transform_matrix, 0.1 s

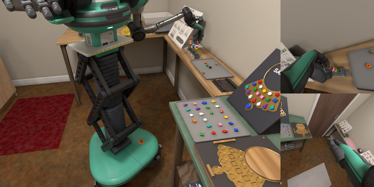R 342 -377 1263, 0 0 -100, 100 0 0, 30, tips 55 104 74, 27 143 97, 5 153 102, -18 145 97, -40 123 85. L 153 651 921, 0 0 -100, -21 -98 0, 25, tips 15 -26 125, 21 -67 126, 4 -67 125, -12 -67 121, -28 -69 109. Base. Camera 799 -507 1334, -62 57 -55, 70 72 -4
right matrix: -0.001 1.000 -0.001 0.342 1.000 0.001 0.003 -0.377 0.003 -0.001 -1.000 1.263; gripper: 0.030; thumb: 0.055 0.104 0.074; index: 0.027 0.143 0.097; middle: 0.005 0.153 0.102; ring: -0.018 0.145 0.097; little: -0.040 0.123 0.085
left matrix: 0.977 -0.214 0.003 0.153 -0.214 -0.977 0.002 0.651 0.003 -0.003 -1.000 0.921; gripper: 0.025; thumb: 0.015 -0.026 0.125; index: 0.021 -0.067 0.126; middle: 0.004 -0.067 0.125; ring: -0.012 -0.067 0.121; little: -0.028 -0.069 0.109
base: 0.000 0.000 0.000

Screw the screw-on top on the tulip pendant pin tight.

right matrix: -0.001 1.000 -0.002 0.342 1.000 0.001 0.004 -0.377 0.004 -0.002 -1.000 1.263; gripper: 0.029; middle: 0.005 0.153 0.101; ring: -0.018 0.144 0.098
left matrix: 0.993 0.114 -0.004 0.154 0.114 -0.993 -0.008 0.650 -0.005 0.007 -1.000 0.920; gripper: 0.017; thumb: 0.015 -0.032 0.124; index: 0.021 -0.061 0.125; middle: 0.004 -0.063 0.125; ring: -0.012 -0.064 0.121; little: -0.027 -0.064 0.109
